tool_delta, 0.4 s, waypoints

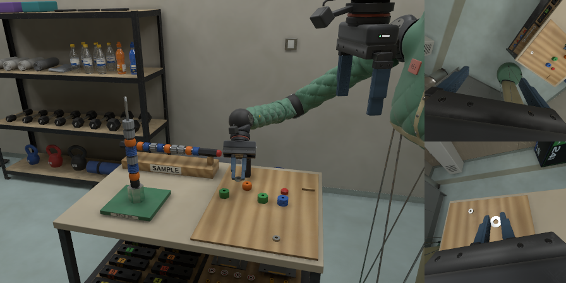R 76 550 1057, -9 71 -70, -99 0 13, 22. L 245 160 589, 0 100 0, -7 0 100, 110. Base. Camera 1503, -1 37 93, 100 2 0

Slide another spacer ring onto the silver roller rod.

R530615413487500512491 L500500500 B500500500
